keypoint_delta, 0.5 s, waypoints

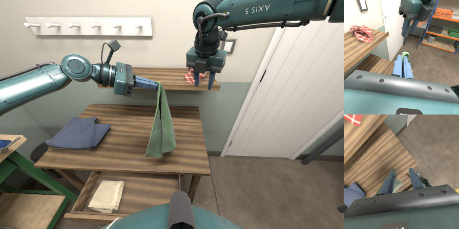R 115 216 430, 13 97 21, 86 0 -50, 40. L -64 203 397, 88 37 29, 26 14 -96, 3. Base. Head 3 40. Camera 1436, 0 64 77, 100 0 0

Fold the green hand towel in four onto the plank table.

R520555483471493510485496548 L494469513481539491484542483
